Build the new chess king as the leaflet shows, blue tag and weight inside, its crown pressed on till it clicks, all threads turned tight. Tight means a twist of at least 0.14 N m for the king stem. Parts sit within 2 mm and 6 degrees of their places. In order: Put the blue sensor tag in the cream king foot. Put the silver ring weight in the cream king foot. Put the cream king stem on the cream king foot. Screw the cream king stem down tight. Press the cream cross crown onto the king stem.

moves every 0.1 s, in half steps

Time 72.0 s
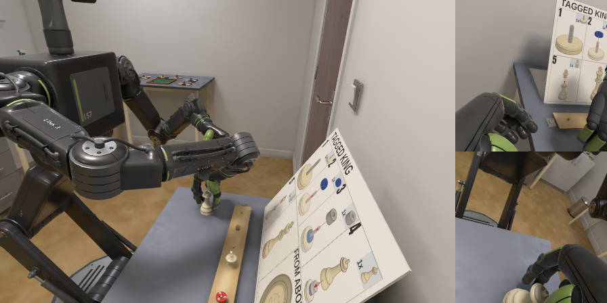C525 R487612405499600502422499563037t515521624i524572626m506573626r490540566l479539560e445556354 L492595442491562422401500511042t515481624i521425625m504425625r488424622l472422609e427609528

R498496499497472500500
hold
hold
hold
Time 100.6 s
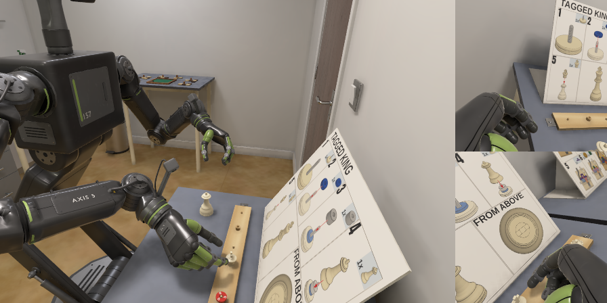C525 R498609356578560519524500403021t515521624i515572625m506543574r490540566l479539559e399566322 L492595442492562422401500511042t515481624i521425625m504425625r488424622l472422609e427609528

R517528504
R516522503
R513518503
R512512505
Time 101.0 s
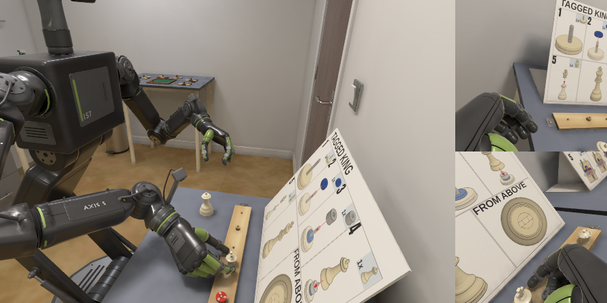C525 R502614356578560519524500403021t515521624i515572625m506543574r490540566l479539559e402569324 L492595442491562422401500511042t515481624i521425625m504425625r488424622l472422609e427609528

R506506502
R500500503
hold
Rt500505500i500496500
hold
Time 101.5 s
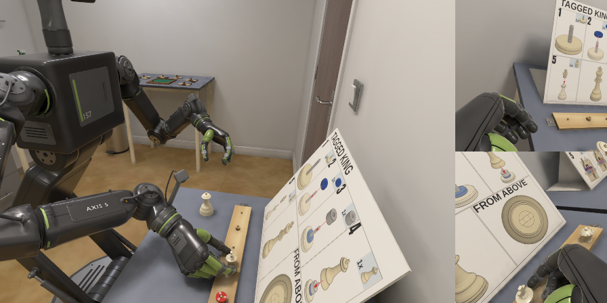C525 R502615357578560519524500403020t515522624i515572625m506543574r490540566l479539559e403570325 L492595442491562422401500511042t515481624i521425625m504425625r488424622l472422609e427609528

Rt500505500
Rt500504500i500496500
Rt500504500
Rt500504500i500496500
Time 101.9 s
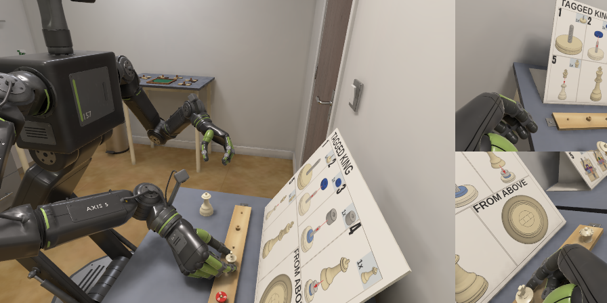C525 R502615357578560519524500403011t515529624i516567625m506543574r490540566l479539559e403570325 L492595442491562422401500511042t515481624i521425625m504425625r488424622l472422609e427609528

Rt500504500i500496500
Rt500504500i500496500
Rt500504500i500496500
Rt500502500i500498500
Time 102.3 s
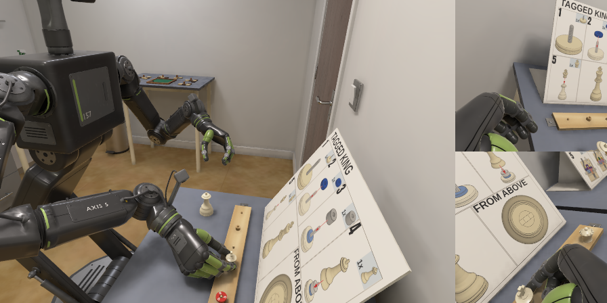C525 R502615357578560519524500403006t516533625i516563626m506543574r490540566l479539559e403570325 L492595442491562422401500511042t515481624i521425625m504425625r488424622l472422609e427609528

Rt500504499i500496499
Rt500505498i500495498m500500497r500500497l500500498
hold
Rt500507498i501493498m500500497r500500497l500500497
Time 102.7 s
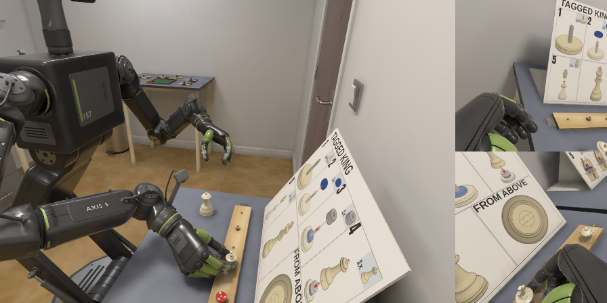C525 R502615357578560519524500403005t515533624i515562625m506544572r490540564l479539558e403570325 L492595442491562422401500511042t515481624i521425625m504425625r488424622l472422609e427609528

Rm500500497r500500497
Rm500500497l501500498
Rm500500497r500500497l501501498
R499494502t501508498m500500497l500501498
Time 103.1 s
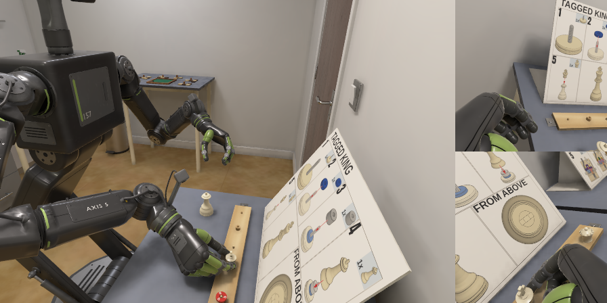C525 R502615357578560519524500403004t515534624i515562625m506544568r490540560l479540555e403570325 L492595442491562422401500511042t515481624i521425625m504425625r488424622l472422609e427609528

R499482502i501493498m500500497r500501498l500500498
R498466506i501492498m500500497r500501498l500501498
R489464525500498500500m500501498
R478468547500494500500m500501498r499501498l500501498
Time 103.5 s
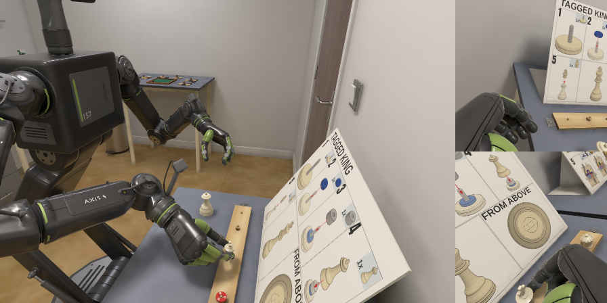C525 R501609360577560520525500403004t515534624i515562625m507544564r490541558l479541552e403569324 L492595442491562422401500511042t515481624i521425625m504425625r488424622l472422609e427609528

R470470569500490500500t500508498i501491498
R464468582500488500500r500501499
R460468590500488500500t501510497m500500499r500501499
R460468590500488500500t501511497i502489497e531512519
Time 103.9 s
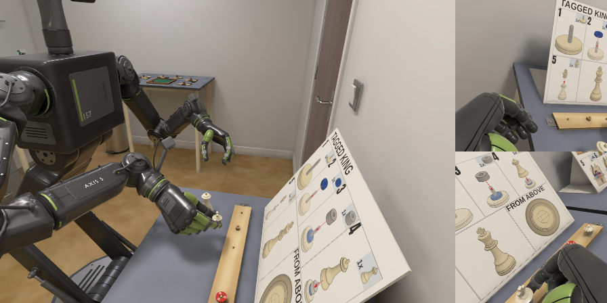C525 R493603378575560526533500406004t515534624i515562625m507545563r490542556l478541551e406571326 L492595442491562422401500511042t515481624i521425625m504425625r488424622l472422609e427609528

R464468585500488500500t501512496i502488496
R468470578500490500500t501513496
R474478562500492500500i502488496
R482486543500494500500
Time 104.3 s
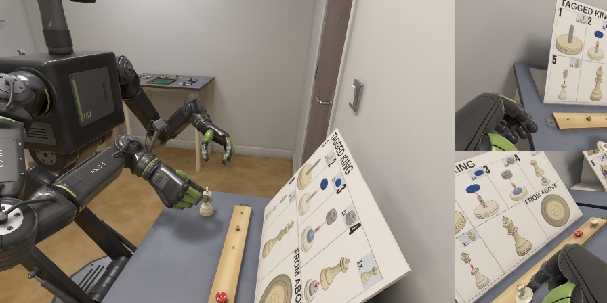C525 R487597393573561531539500408004t515534624i516561625m507545563r490542556l478541551e413574331 L492595442491562422401500511042t515481624i521425625m504425625r488424622l472422609e427609528

R490492521
hold
hold
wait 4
R498498499
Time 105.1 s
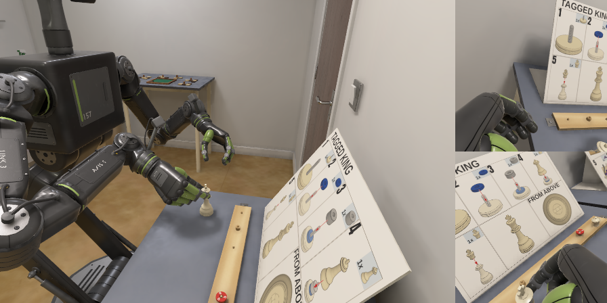C525 R486597394573560532540500408004t515534624i516561625m507545563r490542556l478541551e414575333 L492595442491562422401500511042t515481624i521425625m504425625r488424622l472422609e427609528

hold
hold
hold
R497498516
R497500531e526510522
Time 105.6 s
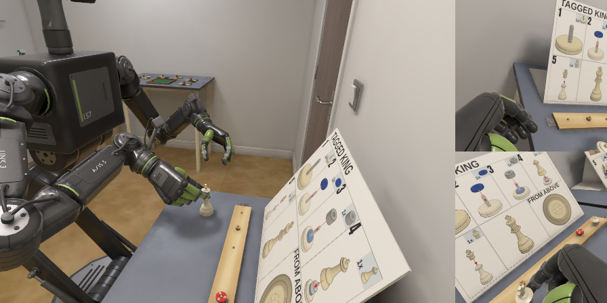C525 R486597395573560532540500408004t515534624i516561625m507545563r490542556l478541551e414576333 L492595442491562422401500511042t515481624i521425625m504425625r488424622l472422609e427609528

R496502541
R496504541e523528535
R495510530e507534529
R497512516e496526517
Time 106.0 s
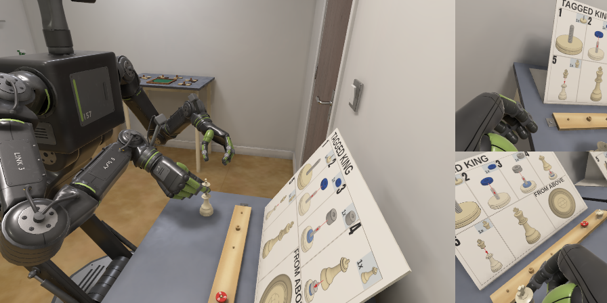C525 R486599403573561532540500408004t515534624i516561625m507545563r490542556l478541551e419581340 L492595442491562422401500511042t515481624i521425625m504425625r488424622l472422609e427609528

R499508504e495514506
hold
hold
hold
